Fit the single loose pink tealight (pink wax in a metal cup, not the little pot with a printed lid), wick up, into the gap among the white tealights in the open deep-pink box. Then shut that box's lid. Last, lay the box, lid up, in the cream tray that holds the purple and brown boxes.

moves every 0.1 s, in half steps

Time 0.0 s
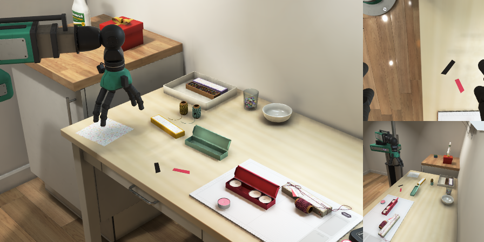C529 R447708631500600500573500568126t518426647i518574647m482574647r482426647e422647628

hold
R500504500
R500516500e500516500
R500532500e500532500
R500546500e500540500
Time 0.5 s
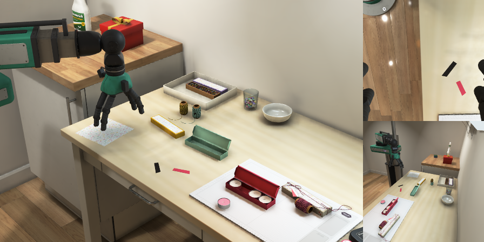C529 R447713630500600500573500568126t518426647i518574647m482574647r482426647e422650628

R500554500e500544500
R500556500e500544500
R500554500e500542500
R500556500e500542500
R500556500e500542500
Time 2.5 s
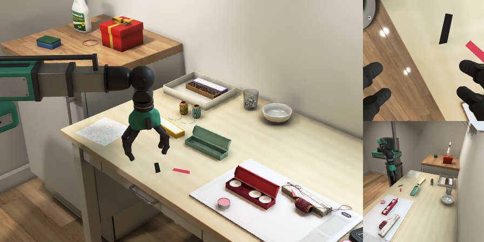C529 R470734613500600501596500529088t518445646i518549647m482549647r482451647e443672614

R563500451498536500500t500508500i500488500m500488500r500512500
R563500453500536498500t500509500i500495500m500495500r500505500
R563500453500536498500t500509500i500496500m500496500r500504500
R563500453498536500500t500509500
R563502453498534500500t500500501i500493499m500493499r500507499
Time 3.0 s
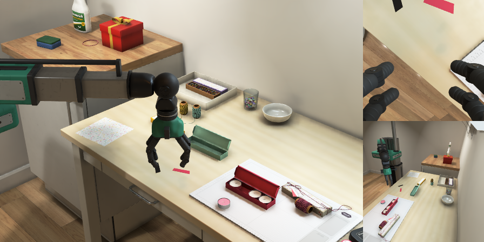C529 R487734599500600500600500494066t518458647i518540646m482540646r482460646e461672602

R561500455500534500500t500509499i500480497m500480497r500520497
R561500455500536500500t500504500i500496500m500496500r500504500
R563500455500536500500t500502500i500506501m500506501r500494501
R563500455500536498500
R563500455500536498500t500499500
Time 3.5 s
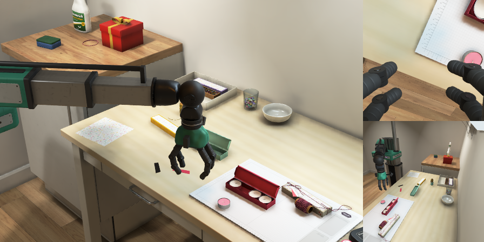C529 R505734586500600500592500460060t518461647i518537647m482537647r482463647e478672591

R563500457500536500500
R563500457500536500500
R557500461498532500500
R551500465498528500500
R540500473500522500500
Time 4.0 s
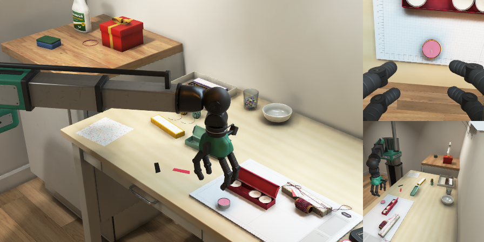C529 R521734575500600500575500434062t518461647i518539647m482539647r482462647e495672581

R528500480500516500500
R514500490
hold
R498500500500500498500
hold
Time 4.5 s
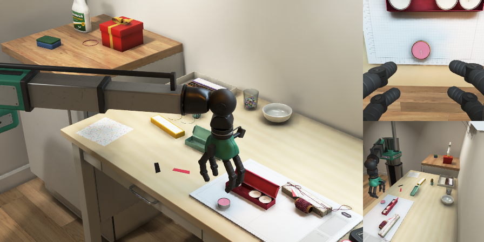C529 R523734573500600500572500430062t518461647i518539647m482539647r482461647e499672578

R500500500500500500500
hold
R500508502e502508502
R500524502e500524502
R500540500e500538500
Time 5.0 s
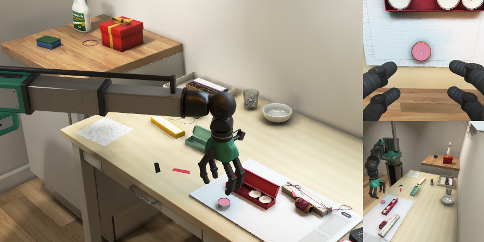C529 R523737574500600500572500430062t518461647i518539647m482539647r482461647e499675578

R500552500e500544500
R500556500e500544500
R500556500e500542500
R500556500e500542500
R500554500e500542500
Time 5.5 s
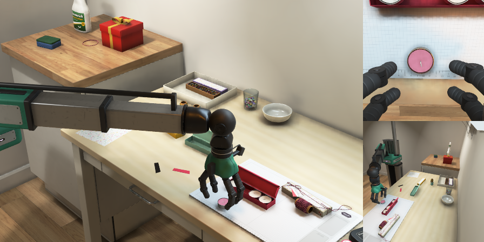C529 R523750574500600500572500430062t518461647i518539647m482539647r482461647e499687578

R500546500e500542500
R500530500e500530500
hold
hold
hold
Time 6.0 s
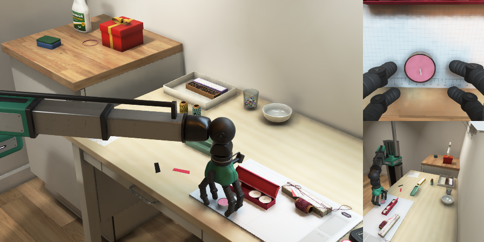C529 R523755574500600500572500430062t518461647i518539647m482539647r482461647e499694578

hold
R498500500t500504500i500496500m500496500r500504500
R494500500t500512500i500488500m500488500r500512500
Rt500512500i500488500m500488500r500512500
Rt500512500i500488500m500488500r500512500
Rt500502500i500498500m500498500r500502500
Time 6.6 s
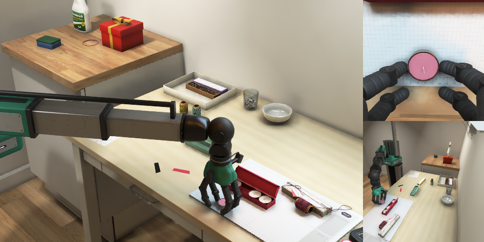C529 R523755574500600500572500430035t518475647i518526647m482525647r482475647e498693578

R500500502t500505498i500492498m500492498r500508498
Rt500507498i500489497m500490497r500510497
R500500500t500508498
Rm500494499r500506499
Ri500490498
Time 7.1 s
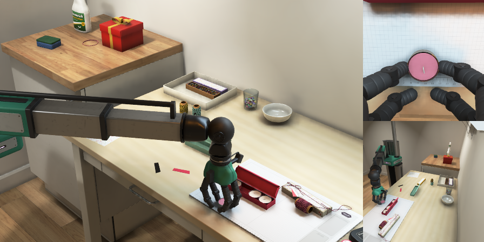C529 R523755574500600500572500430032t518476646i518524646m482515644r482485644e498693578

Rt500507498
hold
hold
R500490500e500490500
R500474500e500474500
R500460500e500462500
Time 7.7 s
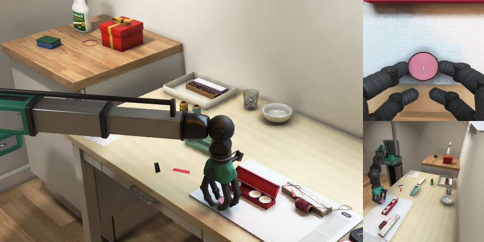C529 R523752574500600500572500430032t518476646i518524647m482515644r482485644e498691578

R500458500e500458500
R500466500e500466500
R500484500e500484500
hold
hold
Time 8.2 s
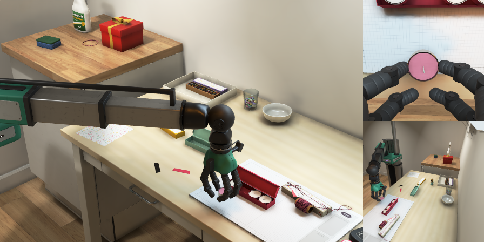C529 R523745574500600500572500430032t518476646i518524647m482515644r482485644e498684578

hold
hold
R512500512502500498500
R526498524504500496500
R539498533506500494500
R545498537508500492500
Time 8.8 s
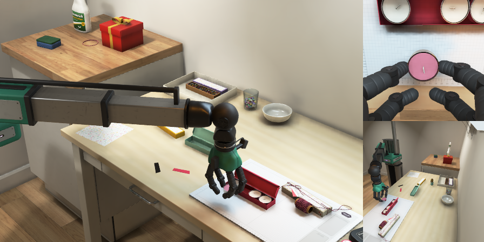C529 R528745579503600503572500430032t518476646i518524647m482515644r482485644e501684581

R549500541510500490500
R547498541510500490500
R535498533506500492500
R524498520504500496500
R510498508
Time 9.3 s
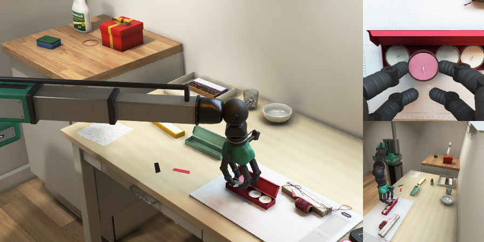C529 R539745588510599510572500430032t518476646i518524647m482515644r482485644e508684586

hold
R500498500
hold
R500500500
hold
R500506500
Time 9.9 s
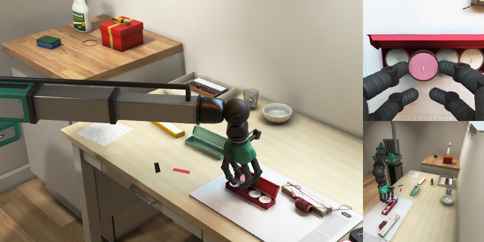C529 R539745588510599510572500430032t518476646i518524647m482515644r482485644e509684586

R500518500e498518500
R500528500e498528500
R500530500e498530500
R500520500e498520500
R500506500
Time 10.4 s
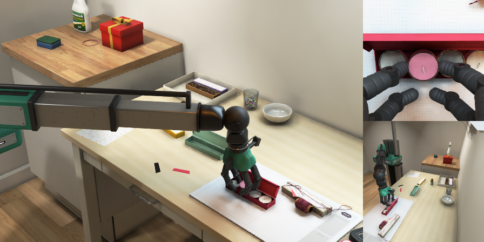C529 R539751588510599510572500430032t518476646i518524647m482515644r482485644e508690586

hold
hold
hold
R498500500
R496500500498500500500
R496500500496500502500
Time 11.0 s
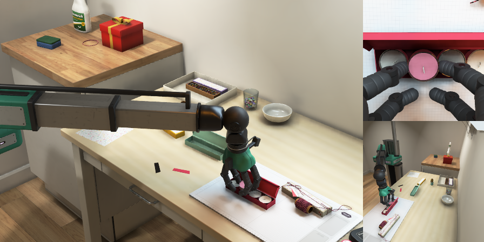C529 R539751588510599510572500430032t518476646i518524647m482515644r482485644e508690586

R498500500496500504500
R500502500498500504500
R500502500496500504500
R500502500494500504500
R500500500494500506500
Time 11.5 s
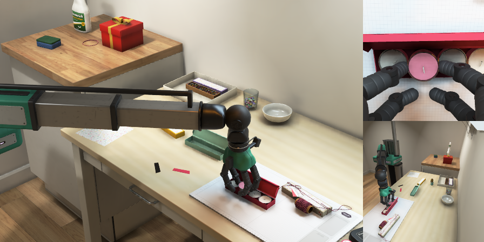C529 R539751588506600505572499430032t518476646i518524647m482515644r482485644e510690588

R502500502496500506500
R502500502494500506500
R502500502494500506500
R502500502496500506500
hold
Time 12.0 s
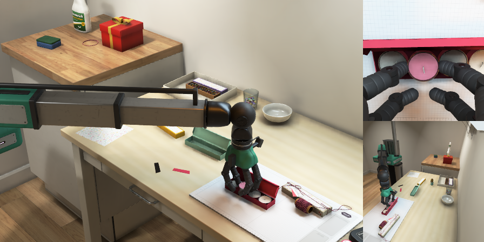C529 R539751588500600501572500430032t518476646i518524647m482515644r482485644e514690591

hold
Rt500505499i500492498
Rt500502500i500497499
Rt500499500i500501500m500501500r500499500
Rt500498500i500502500m500502500r500498500
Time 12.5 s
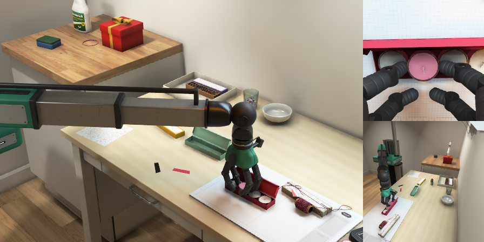C529 R539751588500600500572500430035t518475647i518526647m482515644r482485644e514690591

Rt500497499i500503500m500504500r500496500
Rt500496500i500504500m500505500r500495500
Rm500511502r500489502
Rm500510502r500490502
Rm500508502r500492502
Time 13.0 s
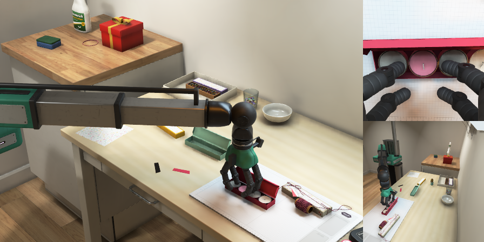C529 R539751588500600500572500430043t518471647i518530647m482526646r482474646e514690591

Rm500505501r500495501
hold
hold
R500496500
R500482500e500482502
R500466500e500466502
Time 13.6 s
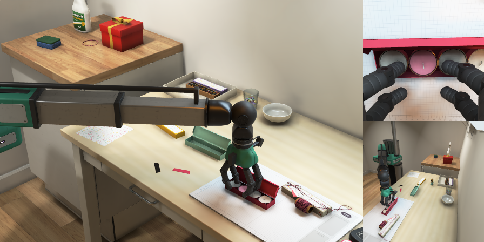C529 R539750588500600500572500430043t518471647i518530647m482529646r482471646e514688591

R500454500e500458502
R500454500e500456502
R500460500e500460502
R500476500e500476502
hold
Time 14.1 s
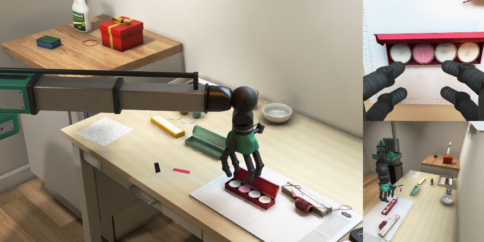C529 R539739588500600500572500430043t518471647i518530647m482529646r482471646e514678591

hold
hold
hold
R500500502500486500500t500496500i500504500m500504500r500496500
R500500502500468500500t500494500i500505500m500506500r500494500
